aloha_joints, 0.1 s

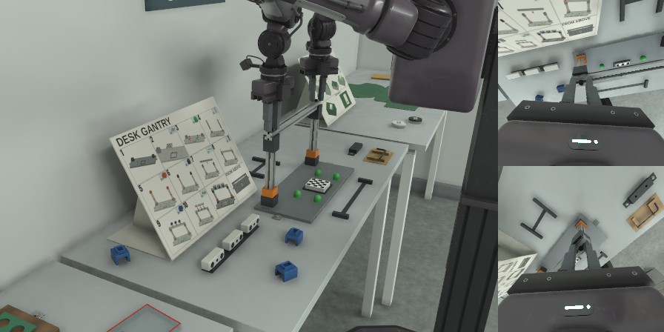R joints 126 51 -133 121 -67 11 -162, 412 -238 1016, 0 0 -100, -70 -72 0, 19. L joints 111 29 -113 115 -71 11 157, 412 94 1016, 0 0 -100, -29 -96 0, 19. Torso joints 797. Base. Camera -75 1174 1399, 42 -82 -39, -89 -46 2
[1.933, 0.513, -1.974, 2.002, -1.244, 0.197, 2.737, 0.17, 2.190, 0.890, -2.314, 2.111, -1.178, 0.197, -2.822, 0.18, 0.797, 0.000, 0.000, 0.000]

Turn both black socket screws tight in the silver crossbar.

[1.934, 0.513, -1.974, 2.002, -1.244, 0.197, 2.736, 0.00, 2.191, 0.890, -2.314, 2.111, -1.178, 0.197, -2.821, 0.00, 0.797, 0.000, 0.000, 0.000]
